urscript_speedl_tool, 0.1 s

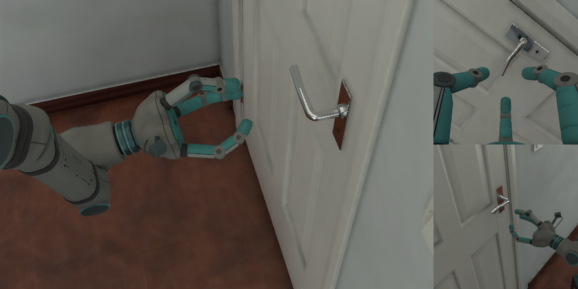R -5 911 708, 96 -17 23, 18 98 -4, 66, tips 0 -43 179, 37 21 178, -37 21 179. Camera 1918, -3 83 56, 100 4 0

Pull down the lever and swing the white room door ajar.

speedl(in_tool([0.002, 0.021, 0.138, 0.00, 0.00, 0.00]), a=5)
rq_move(183)
set_thumb([0.000, -0.064, 0.018])
set_index([0.106, 0.057, 0.029])
set_middle([-0.096, 0.057, 0.029])
